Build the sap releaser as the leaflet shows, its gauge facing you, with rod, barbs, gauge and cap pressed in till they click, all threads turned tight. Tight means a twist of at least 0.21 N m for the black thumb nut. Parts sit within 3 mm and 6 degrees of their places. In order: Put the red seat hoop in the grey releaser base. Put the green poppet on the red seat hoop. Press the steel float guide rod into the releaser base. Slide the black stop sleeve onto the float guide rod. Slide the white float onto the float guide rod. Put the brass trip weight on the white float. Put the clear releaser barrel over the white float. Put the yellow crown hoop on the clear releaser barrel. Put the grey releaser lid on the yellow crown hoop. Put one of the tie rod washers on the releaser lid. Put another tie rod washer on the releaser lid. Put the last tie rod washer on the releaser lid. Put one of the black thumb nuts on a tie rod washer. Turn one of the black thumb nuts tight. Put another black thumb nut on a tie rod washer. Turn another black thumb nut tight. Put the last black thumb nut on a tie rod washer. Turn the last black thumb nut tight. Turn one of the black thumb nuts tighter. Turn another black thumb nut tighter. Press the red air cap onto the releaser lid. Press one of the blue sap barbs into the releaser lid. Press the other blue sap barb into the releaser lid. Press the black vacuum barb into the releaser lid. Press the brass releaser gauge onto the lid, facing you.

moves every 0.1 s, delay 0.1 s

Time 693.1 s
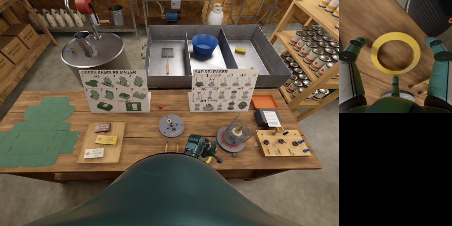C557 R548711313500600500401500483146t500419653i570541653m430541652e502648251 E501557

hold
Rt500503500i498499500m503498500
Rt500505500i496498500m505497500
Rt500505500i496498500
Ri496498500m504497500
Rt500502500i496498500m505497500
Rt500502500i496498500
Rt500503500i496498500m505497500
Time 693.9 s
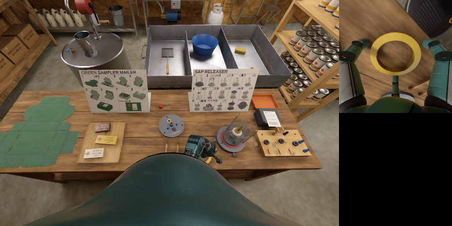C557 R548711313500600500401500483131t500425653i564537653m437536652e502648251 E501557

Rt500503500i496498500m505497500
Rt500503500i496498500m505497500
Rt500503500i496498500m505497500
Rt500503500i496498500m505497500
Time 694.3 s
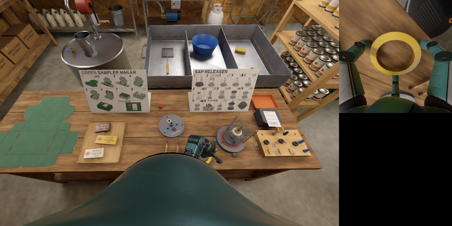C557 R548711313500600500401500483120t500429653i559534653m443533652e502648251 E501557

Rt500504500i501500500m501500500
Rt500504500
Rt500502500i496497501m505497501
Rt500508501i485491501m515492501
